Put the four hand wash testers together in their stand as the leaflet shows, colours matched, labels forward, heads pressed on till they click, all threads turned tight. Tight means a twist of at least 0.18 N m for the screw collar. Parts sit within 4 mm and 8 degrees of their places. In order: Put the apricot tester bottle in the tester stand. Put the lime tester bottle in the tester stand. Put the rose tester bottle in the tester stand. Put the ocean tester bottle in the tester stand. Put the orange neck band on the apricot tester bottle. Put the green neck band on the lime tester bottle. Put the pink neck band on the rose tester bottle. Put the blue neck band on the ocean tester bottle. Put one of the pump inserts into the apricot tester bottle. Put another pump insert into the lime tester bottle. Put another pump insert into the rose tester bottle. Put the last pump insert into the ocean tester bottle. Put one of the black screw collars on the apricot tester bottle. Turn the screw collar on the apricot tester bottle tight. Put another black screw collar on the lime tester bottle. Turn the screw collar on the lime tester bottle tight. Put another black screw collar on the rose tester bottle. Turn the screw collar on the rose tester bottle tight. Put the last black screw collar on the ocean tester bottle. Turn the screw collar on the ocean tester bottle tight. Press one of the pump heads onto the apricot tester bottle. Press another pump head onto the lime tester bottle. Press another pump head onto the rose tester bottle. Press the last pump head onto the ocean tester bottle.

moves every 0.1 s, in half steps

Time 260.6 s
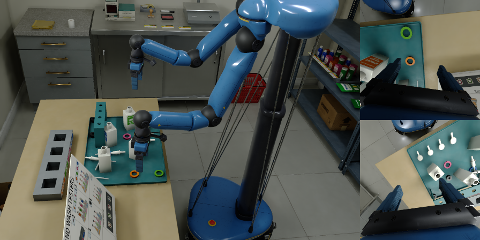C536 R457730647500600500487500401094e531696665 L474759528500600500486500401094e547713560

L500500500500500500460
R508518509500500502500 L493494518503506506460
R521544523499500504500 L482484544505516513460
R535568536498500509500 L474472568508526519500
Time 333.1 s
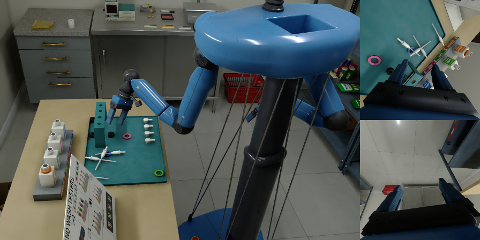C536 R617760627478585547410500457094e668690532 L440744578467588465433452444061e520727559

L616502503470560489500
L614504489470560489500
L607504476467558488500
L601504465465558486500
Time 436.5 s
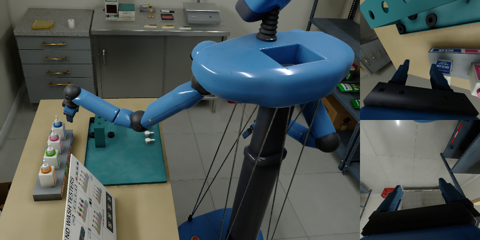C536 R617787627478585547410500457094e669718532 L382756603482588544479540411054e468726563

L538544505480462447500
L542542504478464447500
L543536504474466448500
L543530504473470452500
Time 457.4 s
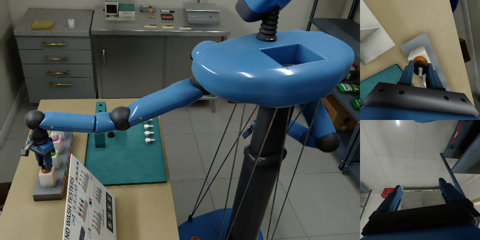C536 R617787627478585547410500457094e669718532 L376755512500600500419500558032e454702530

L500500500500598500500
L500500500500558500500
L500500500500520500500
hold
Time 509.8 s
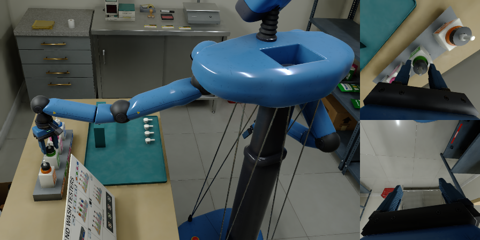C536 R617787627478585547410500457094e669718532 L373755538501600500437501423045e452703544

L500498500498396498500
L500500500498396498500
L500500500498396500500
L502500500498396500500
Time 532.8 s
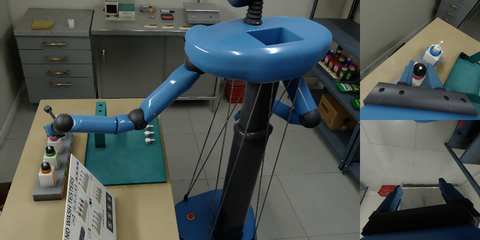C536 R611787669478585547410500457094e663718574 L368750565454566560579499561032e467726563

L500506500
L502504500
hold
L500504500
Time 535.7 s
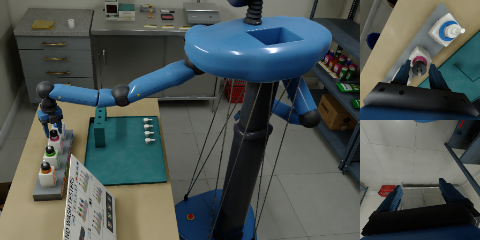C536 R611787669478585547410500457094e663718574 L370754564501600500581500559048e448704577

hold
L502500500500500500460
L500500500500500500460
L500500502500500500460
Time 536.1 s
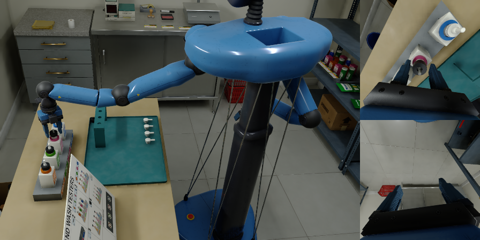C536 R611787669478585547410500457094e663718574 L370754564501600500581500559044e448704577

L500498500500500500460
L500500500500500500468
hold
L500500500500508500500
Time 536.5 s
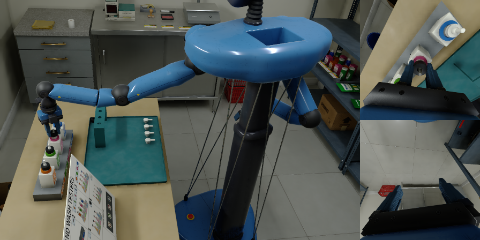C536 R611787669478585547410500457094e663718574 L370754564501600500581500559032e448704577

L500500500500546502500
L502500500500586502500
L502500500500602502500
L502502500500606502500
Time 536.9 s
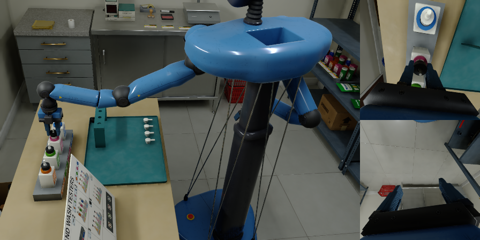C536 R611787669478585547410500457094e663718574 L370754564499600500600501498032e448706577

L502502500500606502500
L502502500500606500500
L502502500500606500500
L502502500500606500500
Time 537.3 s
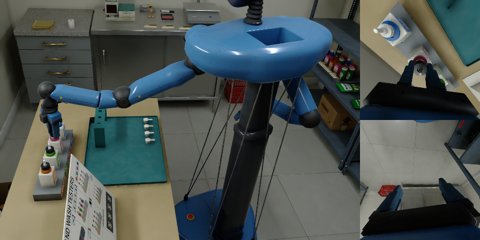C536 R611787669478585547410500457094e663718574 L370754563498600500567501426032e449707577

L502502500502606500500
L502502498502608500500
L500502498502608500500
L500502500502606500500
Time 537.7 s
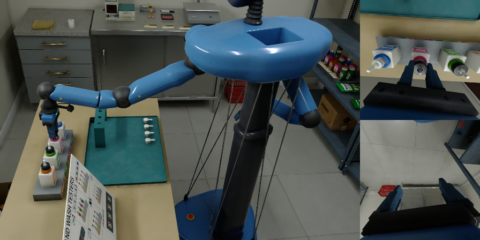C536 R611787669478585547410500457094e663718574 L370754563499600502491501400032e449706576

L500502500500606500500
L500502500500606500500
L500502500502606500500
L500502500502608500500
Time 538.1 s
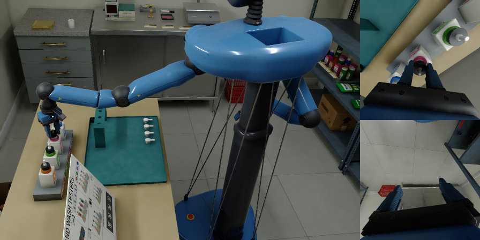C536 R611787669478585547410500457094e663718574 L370754563499600502421501439032e448705576

L500502500502608500500
L500502500502606500500
L500502502502606500500
L500502502500606500500
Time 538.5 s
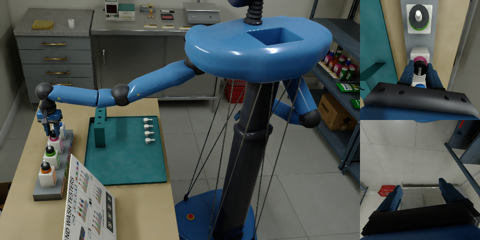C536 R611787669478585547410500457094e663718574 L369754563500600503400500507032e448704576

L500502502500606500500
L500502500500606500500
L500500502500608500500
L500500502500600500500
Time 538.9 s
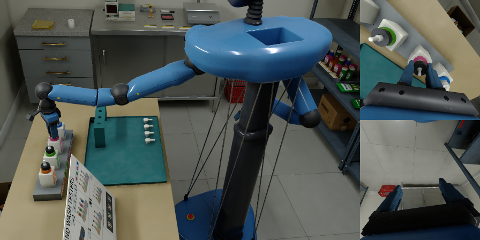C536 R611787669478585547410500457094e663718574 L369754563501600501445499583032e447703576

L502500500500560500500
L502500500500520500500
hold
L500500500500500498500
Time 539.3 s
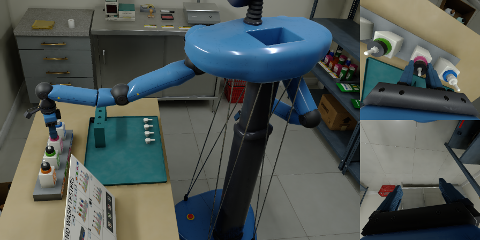C536 R611787669478585547410500457094e663718574 L369754563501600501460499592032e447703577

hold
hold
L502500500500500498513
hold
hold
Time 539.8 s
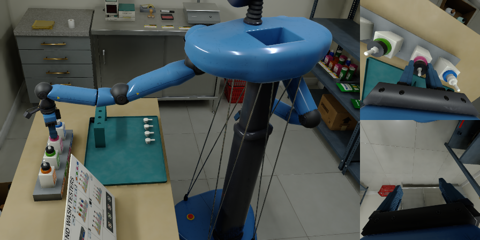C536 R611787669478585547410500457094e663718574 L369754563502600501460499592032e447702577

hold
L500498500500492500500
L500498500500456500500
L500500500498418498500
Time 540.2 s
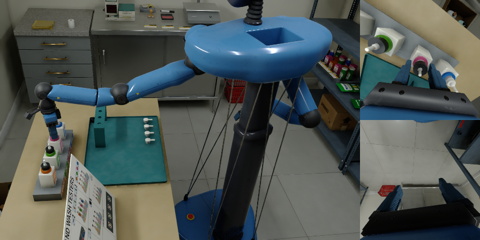C536 R611787669478585547410500457094e663718574 L369754563502600502447500585045e447702576

L500500500498400498500
L500498502500398500500
L502498500500398498500
L502500500498398498500
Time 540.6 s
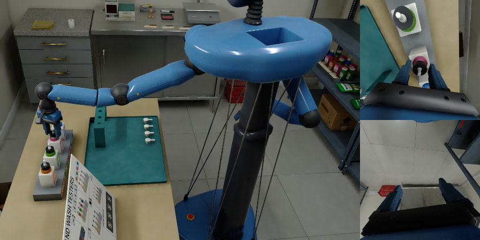C536 R611787669478585547410500457094e663718574 L370754563502600502403501523045e447703576

L500500500498398498500
L500500500500398498500
L500498500500398498500
L500500500498398498500
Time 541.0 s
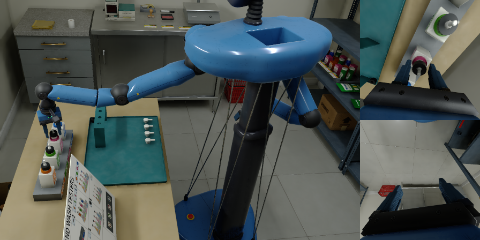C536 R611787669478585547410500457094e663718574 L370754563501600502415502447045e447703576

L502500500498398498500
L502500500500398498500
L500500500500398498500
L500498500498398498500
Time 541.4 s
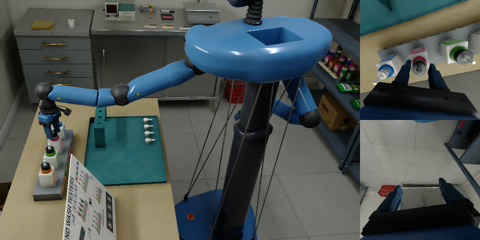C536 R611787669478585547410500457094e663718574 L370754563501600502478502402045e447703576

L500498502498398498500
L500500502500398500500
L502500500500398500500
L502498498498398498500
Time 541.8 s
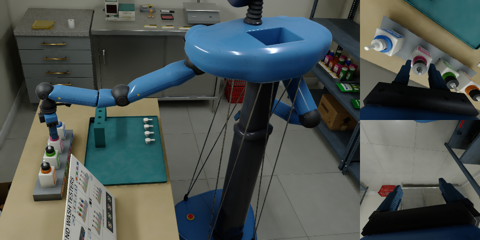C536 R611787669478585547410500457094e663718574 L370754563500600502554501416045e448704577

L500498500498398498500
L500500502500398498500
L500500500500398498500
L500498500498398498500
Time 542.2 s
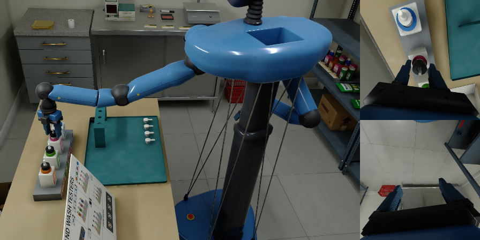C536 R611787669478585547410500457094e663718574 L370754563501600501598499479045e447704577

L502498500498398500500
L502500500500398500500
L500500500500398498500
L500498500498404498500
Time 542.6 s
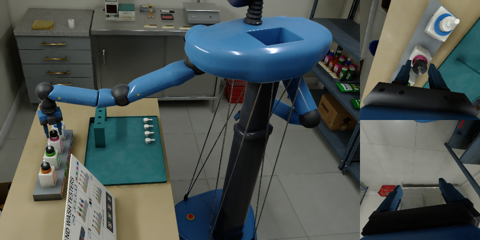C536 R611787669478585547410500457094e663718574 L370754563501600501589498546045e447704577

L500498500498442500500
L500500502500480500500
L500500500
hold
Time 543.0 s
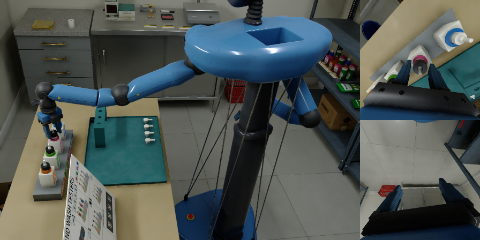C536 R611787669478585547410500457094e663718574 L370754563501600501566499575045e447704577

L500500500500502500460
L500498500500502500460
L500498500500500500460
hold
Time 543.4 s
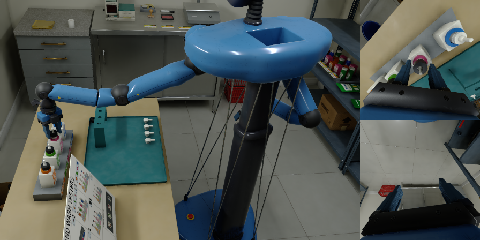C536 R611787669478585547410500457094e663718574 L370754563501600501567498575041e447704577

hold
L500500500500500500466
L500500500500508500500
L502500500500544500500
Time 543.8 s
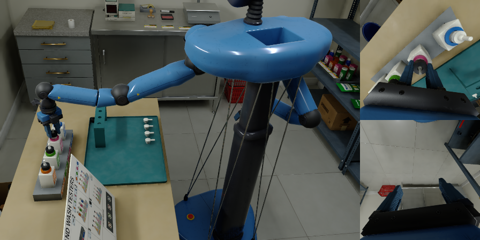C536 R611787669478585547410500457094e663718574 L370754563501600501572499570033e447703577

L500500500502582502500
L500500502502600500500
L502500502502602500500
L502500502502602500500
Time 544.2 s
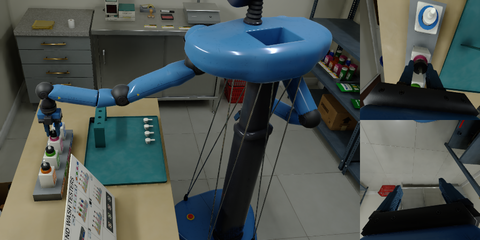C536 R611787669478585547410500457094e663718574 L370754563501600500600499501033e448704577

L502500500502602500500
L502500500502602500500
L502500500502602500500
L502500500502604500500
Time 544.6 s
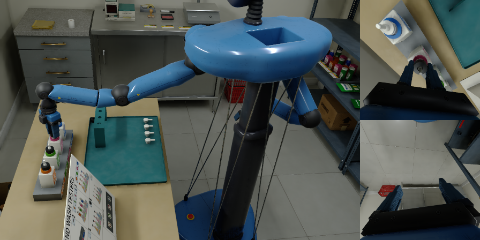C536 R611787669478585547410500457094e663718574 L370754563501600501571500430033e448704577

L502500500502602500500
L502500500502602500500
L500502500500602500500
L500502502500602500500
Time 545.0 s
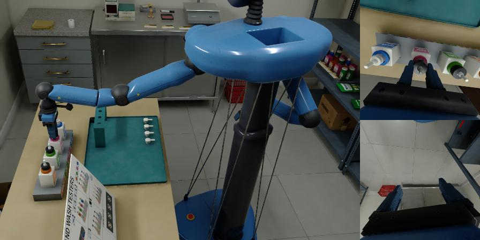C536 R611787669478585547410500457094e663718574 L370754563501600500501500400033e447704577

L500502502502602500500
L500502502504604499500
L502502502504604499500
L502502502504602501500
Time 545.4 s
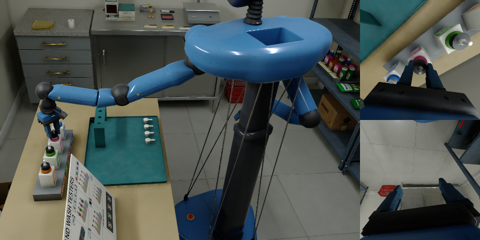C536 R611787669478585547410500457094e663718574 L370754563501600500429501430033e447704577

L502502502504602499500
L502502502502602500500
L502502502502604500500
L502502500502602500500
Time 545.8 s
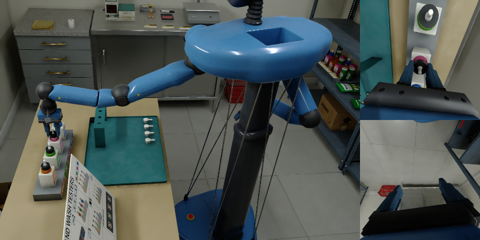C536 R611787669478585547410500457094e663718574 L370755563501600500400501501033e448704577

L502500500502602500500
L502500500502602498500
L502502500502602498500
L502502500502602500500
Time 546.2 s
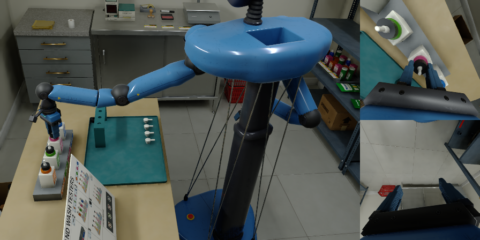C536 R611787669478585547410500457094e663718574 L370755563501600501430500572033e447704577

L502500500500596500500
L500500500500560500500
L500500500
hold
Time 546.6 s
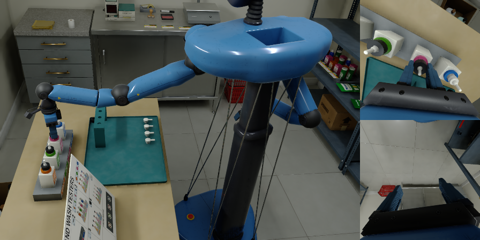C536 R611787669478585547410500457094e663718574 L370755563501600501460500592033e448704577

hold
L500500500500500500512
hold
hold
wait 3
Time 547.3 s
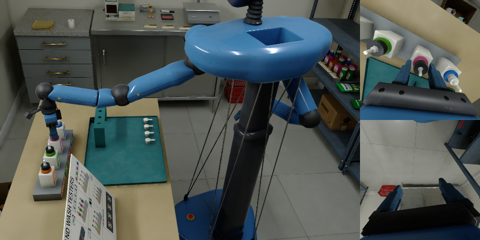C536 R611787669478585547410500457094e663718574 L370755563501600501460500592045e448704577

L500498500500476500500
L500500500500434500500
L502500500498406498500
L502500500498400498500
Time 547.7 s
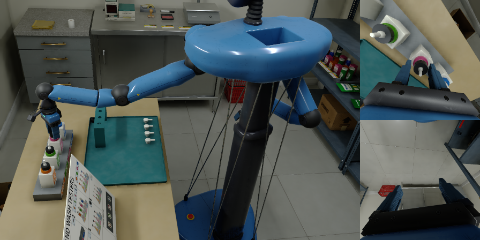C536 R611787669478585547410500457094e663718574 L370755563502600501425501567045e448704577

L500498500498398500500
L500500500500398500500
L500500500500398498500
L500498500498398498500
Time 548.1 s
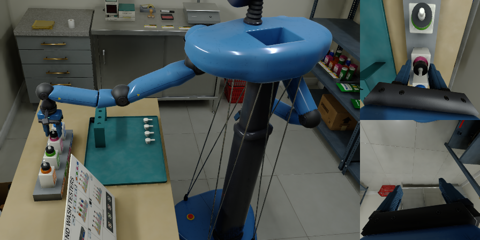C536 R611787669478585547410500457094e663718574 L370755563501600501400502494045e448704577

L500498500498398498500
L500500500500398498500
L500500500498398500500
L500500500498398500500
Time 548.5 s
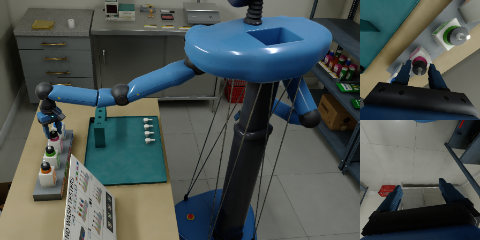C536 R611787669478585547410500457094e663718574 L370755563501600501434501425045e448704577

L500500500500398498500
L500498500500398498500
L502500500498398500500
L502500500498398500500
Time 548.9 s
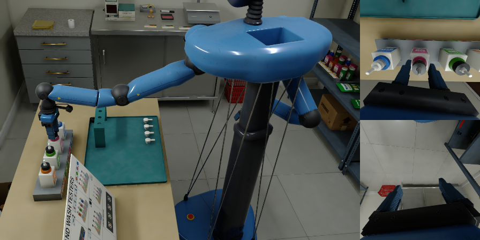C536 R611787669478585547410500457094e663718574 L370755563501600501507501400045e448704577

L500498500500398498500
L500498500500398498500
L500500500498398500500
L500500500498398500500
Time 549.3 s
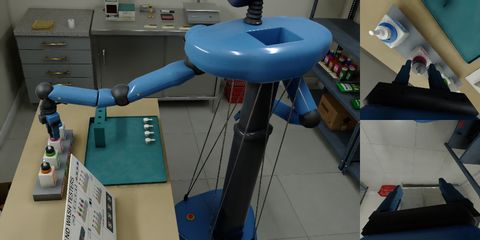C536 R611787669478585547410500457094e663718574 L370755563501600501569500428045e448704577

L500500502500398498500
L500498500500398498500
L500498500498398500500
L500500500498398500500
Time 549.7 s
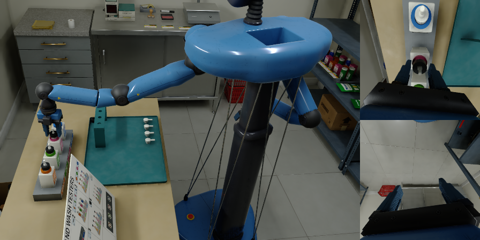C536 R611787669478585547410500457094e663718574 L370755563501600501600499498045e448704577

L500500500498398498500
L500498500500398498500
L500500502500422500500
L502502500500464500500
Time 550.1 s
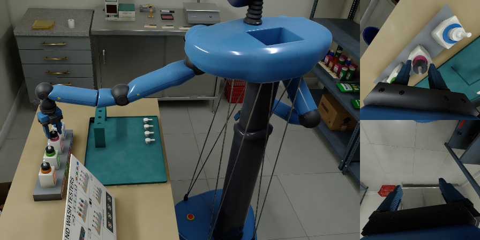C536 R611787669478585547410500457094e663718574 L370755563501600501570498571045e447704577

L500500500
hold
hold
L502500500498500500460
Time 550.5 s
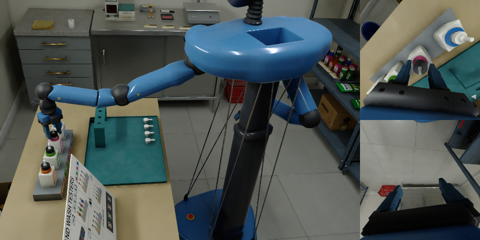C536 R611787669478585547410500457094e663718574 L370755563501600501568498574045e447704577

L502500500498500500460
L500500500500500500460
hold
L500498500500500500465
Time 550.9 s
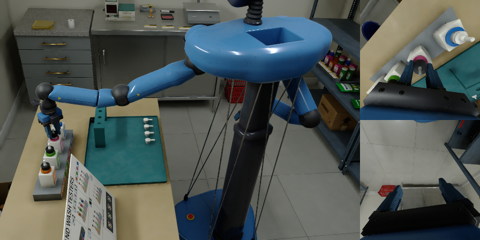C536 R611787669478585547410500457094e663718574 L370755563501600501567499574033e448704577

hold
L500498500500524500500
L500498500502566502500
L500498500502592502500
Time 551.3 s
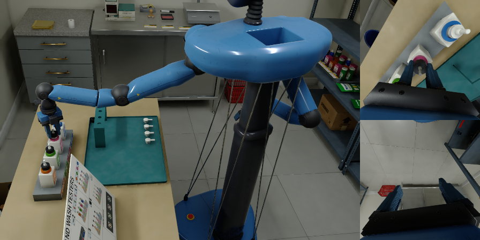C536 R611787669478585547410500457094e663718574 L370755563501600501583499556033e448704577

L500500502502600502500
L500500502502602502500
L500500502502602500500
L500500500502602500500
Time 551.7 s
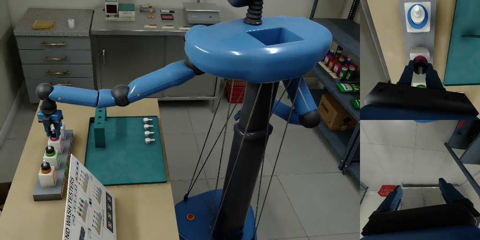C536 R611787669478585547410500457094e663718574 L370755563501600501598499481033e448704577

L502498500502602502500
L502498500502602502500
L502500502502602500500
L500500502502602500500
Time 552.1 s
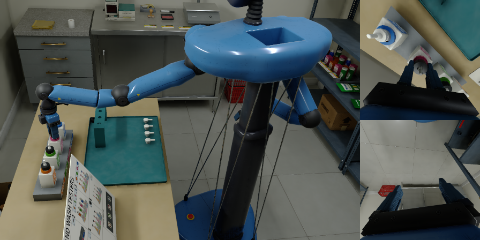C536 R611787669478585547410500457094e663718574 L370755563501600501556500417033e448704577

L500500502502602502500
L500500502502602502500
L500500502502602502500
L500500502502602502500
